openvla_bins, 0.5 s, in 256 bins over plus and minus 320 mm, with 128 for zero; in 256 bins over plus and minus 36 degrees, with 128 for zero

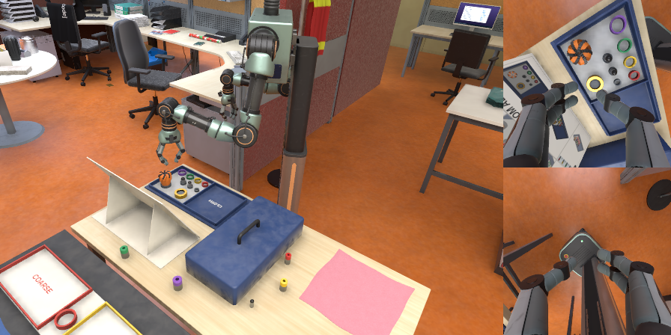R -128 -282 1961, 0 82 58, 71 -40 58, 29, tips 0 -23 146, 12 23 147, -12 23 147. L -341 -32 1473, -8 85 53, 92 -14 36, 26, tips 0 22 145, 12 -21 146, -12 -21 146. Base. Camera 966, 4 -84 -55

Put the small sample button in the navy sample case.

128 128 128 128 128 128 59 128 128 128 128 128 128 128 128 128 128 128 128 128 128 128 53 128 128 128 128 128 128 128 128 128 130 155 171
